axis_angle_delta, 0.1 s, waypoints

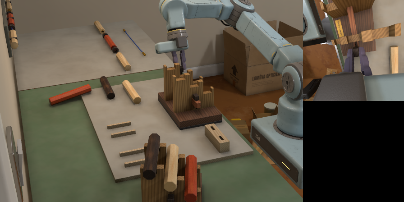R 403 -188 140, 1 44 -90, 100 0 1, 13. Camera 906 1202 751, -24 -86 -45, -96 29 -4

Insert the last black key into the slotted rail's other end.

position: 0.1 0.5 -1.5; gripper: 0.0
